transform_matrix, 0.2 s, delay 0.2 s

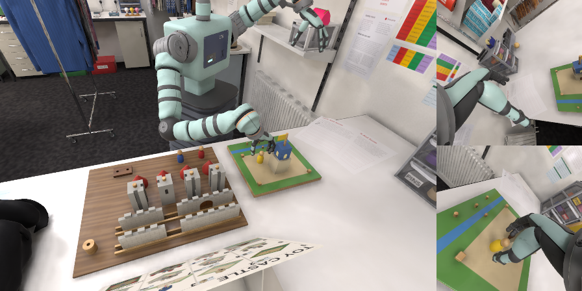R 467 -244 1026, 0 0 -100, 59 81 0, 53, tips 13 6 105, 18 71 106, 3 71 106. L 468 -6 1354, 0 0 -100, -100 0 0, 81, tips 13 10 103, 18 -89 104, 3 -90 105. Base. Camera 666 -845 1567, -42 64 -65, 82 58 4
right matrix: -0.806 0.591 0.001 0.467 0.591 0.806 0.001 -0.244 0.000 0.002 -1.000 1.026; gripper: 0.053; thumb: 0.013 0.006 0.105; index: 0.018 0.071 0.106; middle: 0.003 0.071 0.106
left matrix: 0.001 -1.000 0.002 0.468 -1.000 -0.001 0.001 -0.006 -0.001 -0.002 -1.000 1.354; gripper: 0.081; thumb: 0.013 0.010 0.103; index: 0.018 -0.089 0.104; middle: 0.003 -0.090 0.105
base: 0.000 0.000 0.000

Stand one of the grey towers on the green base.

right matrix: -0.801 0.599 -0.001 0.426 0.599 0.801 0.008 -0.283 0.005 0.005 -1.000 1.093; gripper: 0.064; thumb: 0.013 0.001 0.105; index: 0.018 0.078 0.105; middle: 0.003 0.078 0.105
left matrix: 0.001 -1.000 0.001 0.468 -1.000 -0.001 0.002 -0.006 -0.002 -0.001 -1.000 1.354
